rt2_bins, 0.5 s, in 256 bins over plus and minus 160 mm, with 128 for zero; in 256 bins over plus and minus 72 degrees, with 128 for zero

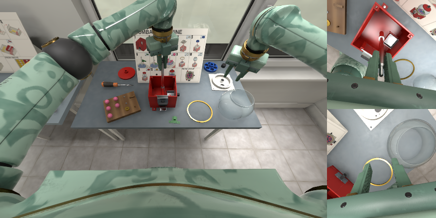R 520 -304 220, 18 -10 -98, -50 -87 0, 40. L 570 2 235, 1 1 -100, 39 -92 -1, 12. Base. Head 0 60. Camera 158 -1 559, 50 0 -86, -1 -100 0

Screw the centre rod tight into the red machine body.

0 128 128 128 128 128 128 162 128 127 128 128 128 28 255 128 128 128 128 128
